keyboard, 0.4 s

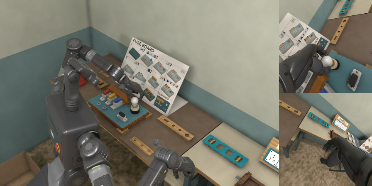R 195 1100 822, 0 100 0, 88 0 48, 28, tips 15 25 125, 24 68 125, 7 68 125, -10 41 66, -21 39 59. L -17 1139 1383, -1 100 0, -99 -1 -16, 37, tips 15 -19 124, 24 -72 125, 6 -71 125, -10 -43 56, -22 -42 51. Base. Camera 1272, 1 62 79, 100 -1 0

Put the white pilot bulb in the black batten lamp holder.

L> e32 x15 middle 1 -1 0
